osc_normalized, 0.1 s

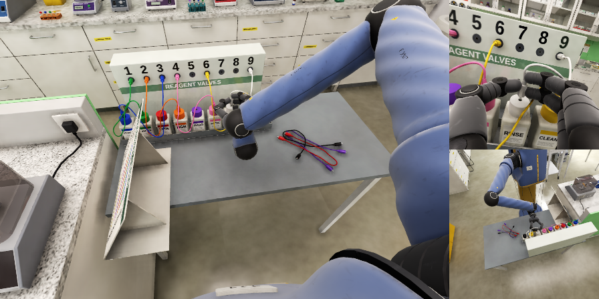R 811 -229 977, 100 -10 2, -10 -99 14, 3, tips 0 -15 158, 15 9 160, -15 12 160. Base. Camera 131 -25 1507, 62 -16 -77, -25 -97 0

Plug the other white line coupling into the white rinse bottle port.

[0.006, -0.003, -0.012, 0.000, 0.000, 0.000, 1.00, 0.000, 0.000, 0.000, 0.000, 0.000, 0.000, 0.000, 0.000, 0.000, 0.000, 0.000, 0.000]
